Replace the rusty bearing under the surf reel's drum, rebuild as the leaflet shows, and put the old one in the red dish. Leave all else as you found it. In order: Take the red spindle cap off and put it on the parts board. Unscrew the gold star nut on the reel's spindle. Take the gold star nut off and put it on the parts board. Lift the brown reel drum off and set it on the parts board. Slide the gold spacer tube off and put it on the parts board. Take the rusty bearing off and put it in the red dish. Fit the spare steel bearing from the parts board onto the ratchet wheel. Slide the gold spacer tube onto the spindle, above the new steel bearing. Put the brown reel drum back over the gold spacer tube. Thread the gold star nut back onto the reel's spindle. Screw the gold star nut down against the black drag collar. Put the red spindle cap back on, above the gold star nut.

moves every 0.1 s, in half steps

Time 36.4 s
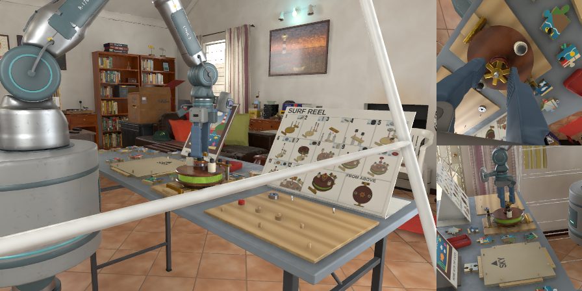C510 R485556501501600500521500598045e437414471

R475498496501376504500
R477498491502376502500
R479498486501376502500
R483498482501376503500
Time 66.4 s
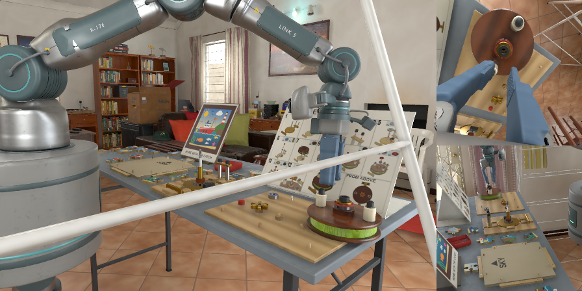C510 R558555420496600493442492419027e475447431

R412482578503508499500
R412484582502508501500
R412482584503508499500
R412482582503508499500
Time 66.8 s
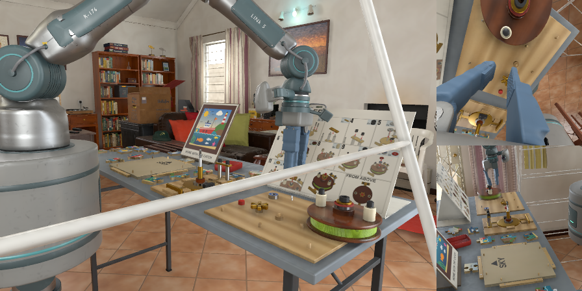C510 R540552437497600495437494422027e464431439

R411482581503508499500
R412484581502508501500
R413482583503506499500
R413482584503506499500
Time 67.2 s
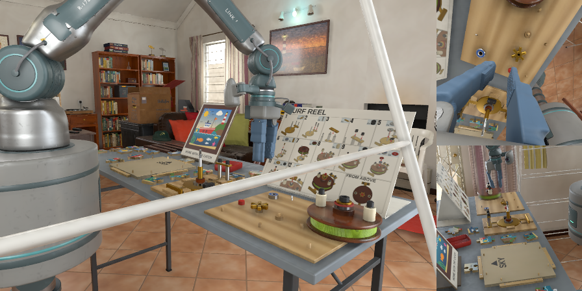C510 R523549454498600496433496426027e454420447

R412482583504508501500
R413484580504508501500
R412484580503508500500
R412484582503508500500
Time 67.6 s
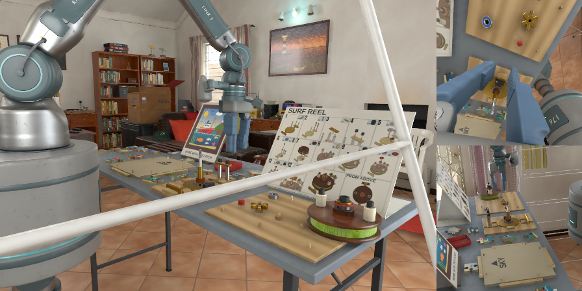C510 R506546470499600498429498429027e442412454

R413484582503508500500
R416484579503506500500
R421484575503506500500
R433488564504506501500
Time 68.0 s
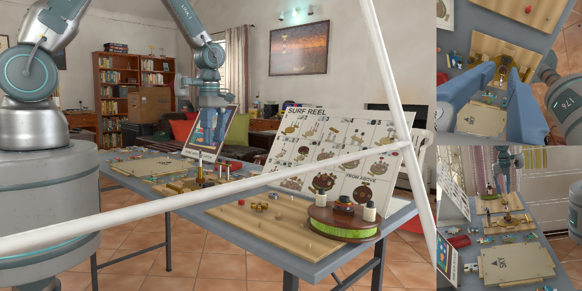C510 R491543485501600499426499432027e431407460

R446494549
R469506531502502501500
R484514515
R496512505
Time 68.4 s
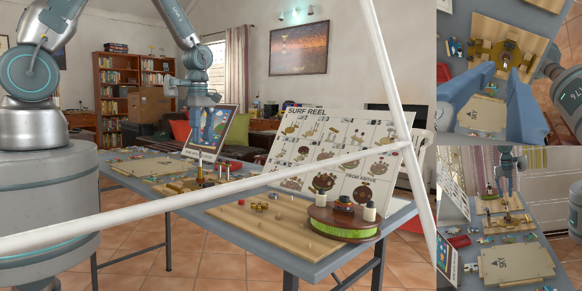C510 R482544494501600499425500434027e428407463

hold
hold
hold
hold
hold
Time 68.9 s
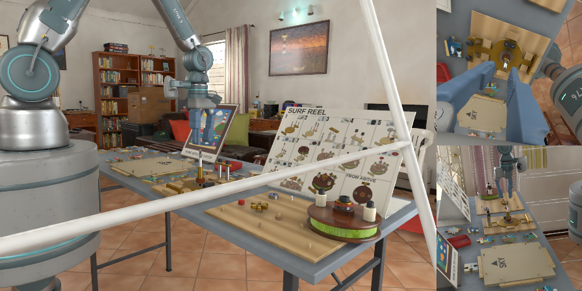C510 R482545494500600500425500434027e429407464

hold
R498510499
R498526499
R498548499
R497562500
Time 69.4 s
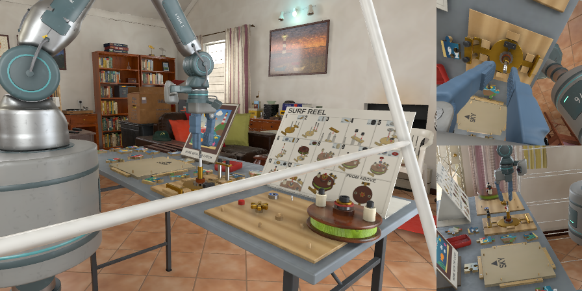C510 R482549494500600500425500434027e432409466

R497568500
R498566499
R498558499
R498548499
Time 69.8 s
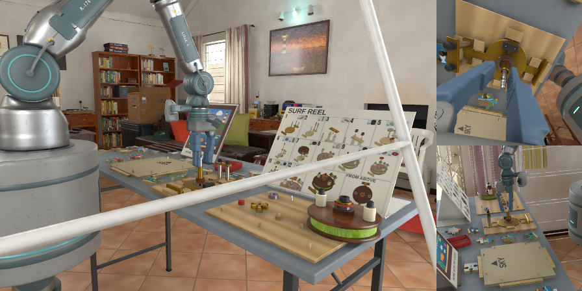C510 R482563494500600500425500434027e441417471

R500532503
R502518501
R502506501
hold
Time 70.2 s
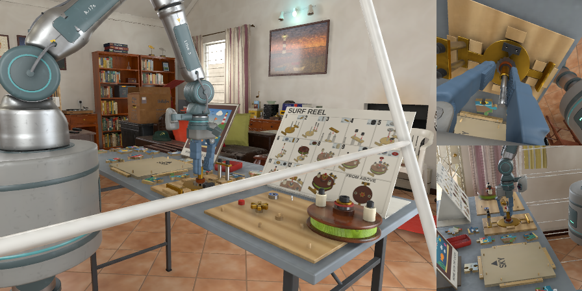C510 R482569494500600500425500434027e444420473

hold
R499498502500500500483
hold
hold
